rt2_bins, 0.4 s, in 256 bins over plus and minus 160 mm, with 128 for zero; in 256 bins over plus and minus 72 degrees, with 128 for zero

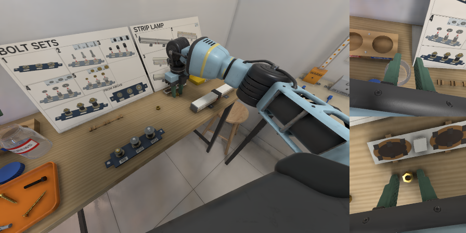R 682 -206 813, 1 0 -100, 34 -94 0, 33. L 560 338 975, 74 12 -66, 17 -99 1, 25. Base. Head -20 48. Camera 225 -27 1180, 63 -23 -74, -34 -94 0

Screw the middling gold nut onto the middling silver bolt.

0 128 128 128 128 128 128 222 128 128 128 128 128 128 197 128 128 128 128 128
